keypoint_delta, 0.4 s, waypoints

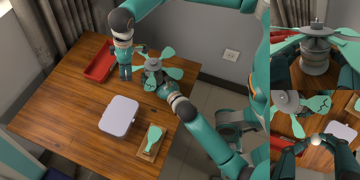R -61 673 542, 0 100 -1, 5 -1 -100, 18, tips 0 -17 144, 12 18 146, -12 18 146. L 42 773 614, -47 13 87, 88 0 47, 69, tips 0 44 145, 12 -42 146, -12 -42 146. Base. Camera 1451, -4 82 57, 100 4 0

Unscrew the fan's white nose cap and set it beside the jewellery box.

R487550490518500480481500522t500524489i500480492m500480492 L500500500487501492513500506t500461489i500532493m500532492 B500500500
